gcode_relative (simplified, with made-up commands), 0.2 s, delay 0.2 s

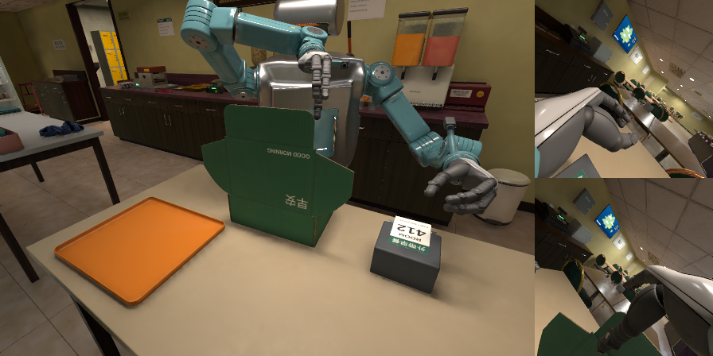R 549 -36 353, 54 -5 -84, 84 -8 54, 96, tips 15 -12 123, 21 102 125, 4 106 125. L 679 168 213, 41 -90 -15, -91 -42 0, 22, tips 15 -28 125, 21 -65 125, 4 -65 125. Base. Camera 1082 -125 458, -89 -4 -45, -2 100 -3

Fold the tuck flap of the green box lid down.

T2 G91 G1 X0.0 Y0.0 Z0.0 A0.0 B0.0 C0.0 S22.0
M100 (base) -22.8 33.9 -4.8
